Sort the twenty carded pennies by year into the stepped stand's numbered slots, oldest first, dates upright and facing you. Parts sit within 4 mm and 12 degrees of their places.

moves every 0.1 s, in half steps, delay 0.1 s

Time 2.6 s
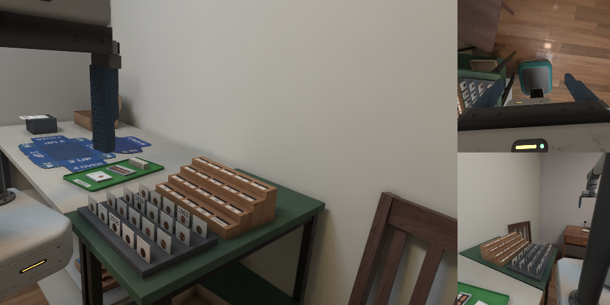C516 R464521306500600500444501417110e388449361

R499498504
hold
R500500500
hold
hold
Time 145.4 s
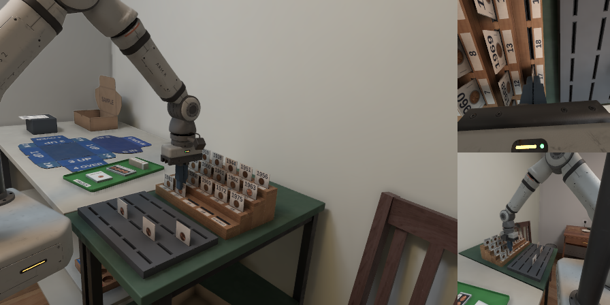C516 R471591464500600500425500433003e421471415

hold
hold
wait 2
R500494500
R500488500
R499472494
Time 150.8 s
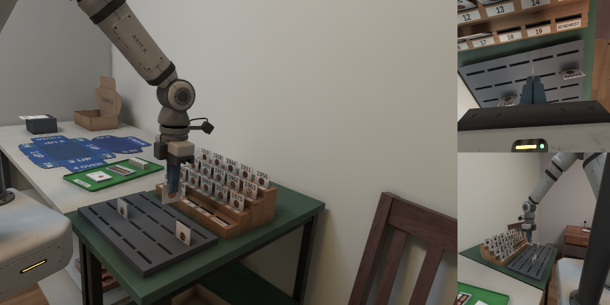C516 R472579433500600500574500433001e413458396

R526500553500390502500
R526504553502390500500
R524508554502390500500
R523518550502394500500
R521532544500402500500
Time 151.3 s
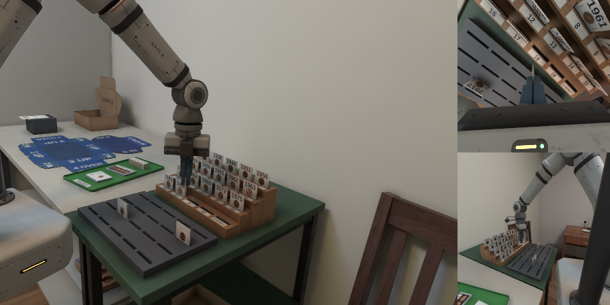C516 R478580446500600500597500523001e419464404

R516534533500422500500
R509526520500450500500
R504514509500476500500
hold
R500500502
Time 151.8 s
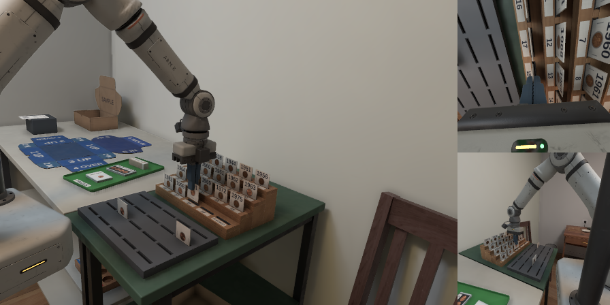C516 R481586452500600499575501566001e424469408

hold
hold
R500504500
R500510500
R500514500
R500516500
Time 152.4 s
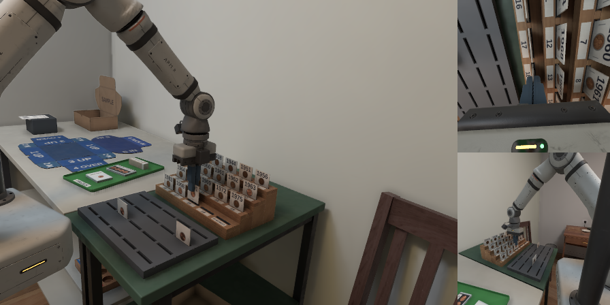C516 R481588453500600500575500566001e424469409

R500516500
R500514500
R500510500
R500506500502500500500
hold
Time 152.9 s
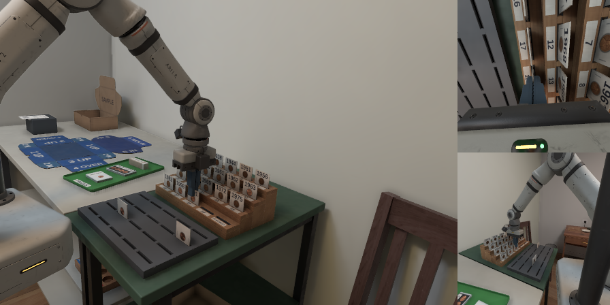C516 R481591453500600500575500566001e425470410

hold
R500504500500500500517
hold
hold
hold
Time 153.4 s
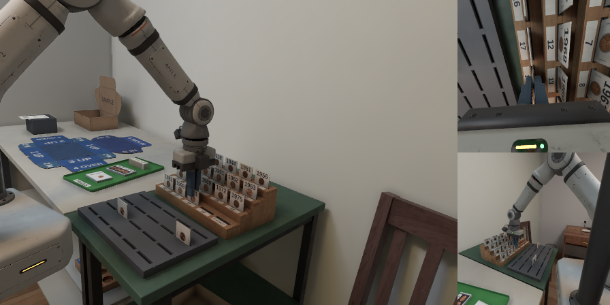C516 R481591453500600500575500566013e425471410

hold
hold
R500498500
R500492500
R500484500
R500470498
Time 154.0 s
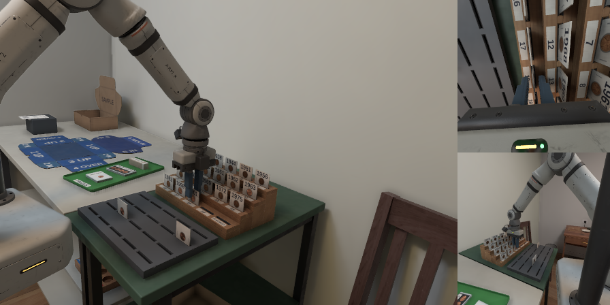C516 R481591453500600500575500566018e425470409

R500462494
R500470475
R498484451
R498496416500498502500
R497498389500496500500
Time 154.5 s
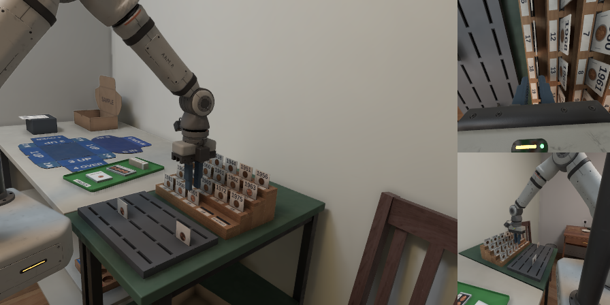C516 R481584446500600500575500566018e422465402

R497500373500496500500
R497500371498496500500
R497506381
R497512398498498500500
R497514431500498500500
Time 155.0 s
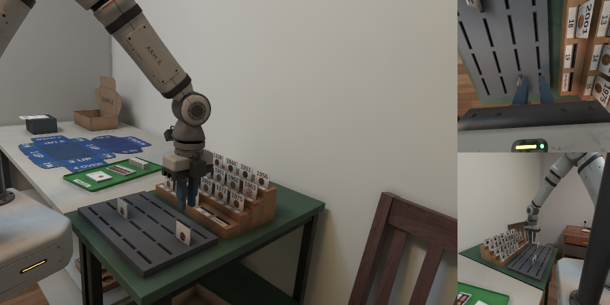C516 R481585415500600500573500568018e420460388

R499510463
R499504486
hold
R500500500
hold
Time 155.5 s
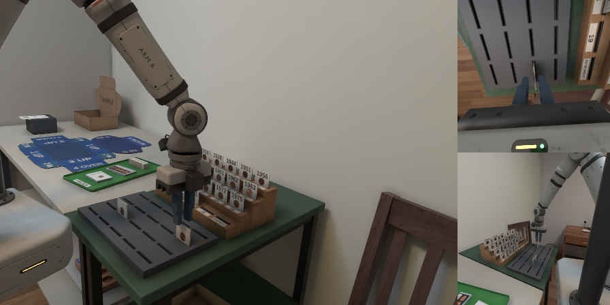C516 R480587407500600500572500569018e420459386

hold
hold
R500508500
R500518502
R500528502
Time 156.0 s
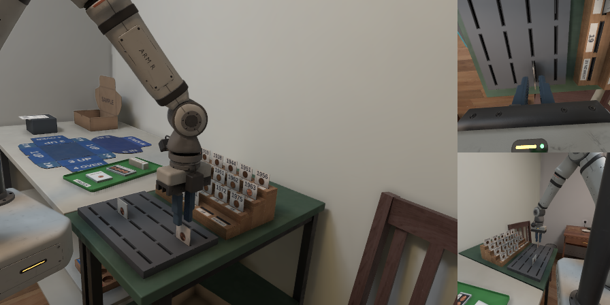C516 R480588408500600500572500569018e421460387

R502532501
R500528500
R500518500500500500495
hold
hold
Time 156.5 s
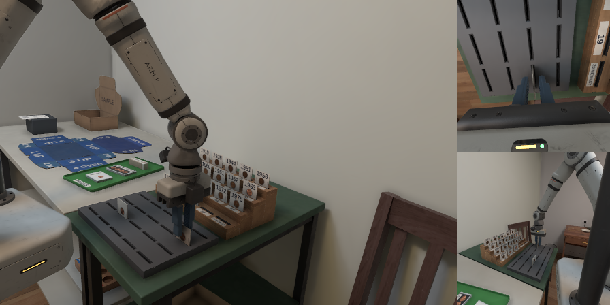C516 R480594408500600500572500569013e425463388

R500500500500500500496
hold
R500500500500500500497
hold
R500498500500500500497
